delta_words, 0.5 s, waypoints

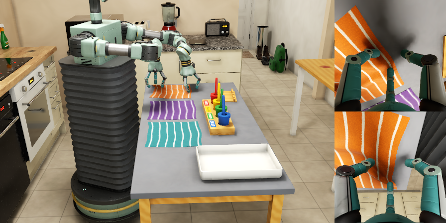R -92 694 1977, -2 100 -1, -88 -1 48, 76, tips 0 -47 146, 39 23 146, -39 23 146. L 126 720 1964, 17 99 1, 98 -17 2, 54, tips 0 35 146, 30 -18 146, -30 -17 147. Base. Camera 739, -1 41 91, 100 3 0

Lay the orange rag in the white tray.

R right 25 down 7 away 10 tipaway 1 ccw 27 tipright 1 open 8t500497500i504503500m496502500 L down 1 open 2t500500500i500500500m498497500 B500500500
